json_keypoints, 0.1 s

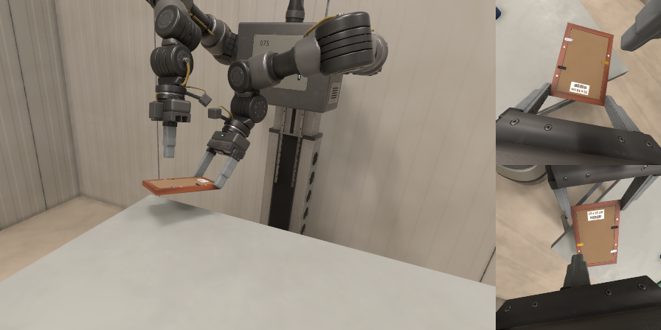R 593 -45 951, 20 13 -97, 30 93 19, 0. L 546 39 896, 60 -11 -79, -40 -90 -18, 99. Camera 1044 426 1161, -82 -46 -34, -51 85 8
{"right": {"points": [569.4, -61.4, 1067.7, 590.1, -54.7, 949.2, 596.2, -36.1, 953.0]}, "left": {"points": [473.4, 52.7, 990.2, 522.0, -14.4, 884.9, 570.0, 92.7, 906.4]}}

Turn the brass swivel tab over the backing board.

{"right": {"points": [545.8, -80.5, 1094.0, 566.1, -74.2, 975.5, 572.3, -55.3, 979.3]}, "left": {"points": [496.3, 68.5, 993.5, 551.5, 8.9, 889.6, 582.2, 112.9, 903.8]}}
